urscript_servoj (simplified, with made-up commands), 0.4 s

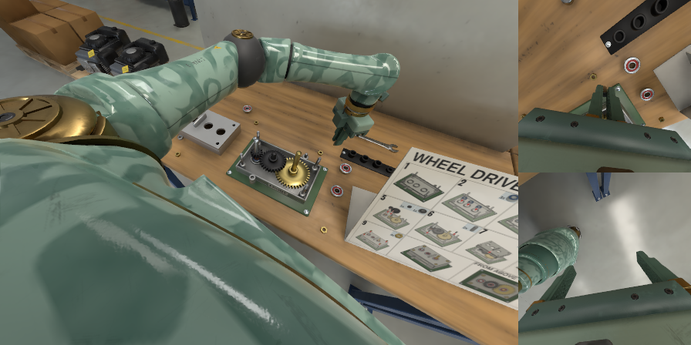R joints 169 38 108 132 30 10 -111, 119 -525 131, 0 -1 -100, 1 -100 1, 110. L joints 87 16 -92 70 115 -100 49, 550 87 110, 0 0 -100, -59 -80 0, 8. Torso joints 369. Base. Head 40 60. Camera 104 45 539, 38 32 -87, 64 -77 0
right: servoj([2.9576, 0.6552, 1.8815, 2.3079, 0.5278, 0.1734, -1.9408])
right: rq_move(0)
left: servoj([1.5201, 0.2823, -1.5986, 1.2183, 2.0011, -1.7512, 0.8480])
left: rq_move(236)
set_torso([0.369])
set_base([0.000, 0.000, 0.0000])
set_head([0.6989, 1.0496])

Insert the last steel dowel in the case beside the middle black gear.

right: servoj([2.9510, 0.6578, 1.8862, 2.3008, 0.5272, 0.1790, -1.9395])
left: servoj([1.5223, 0.2689, -1.6032, 1.2035, 2.0002, -1.7583, 0.8509])
left: rq_move(255)
set_base([-0.022, 0.017, 0.0452])
set_head([0.6979, 1.0494])
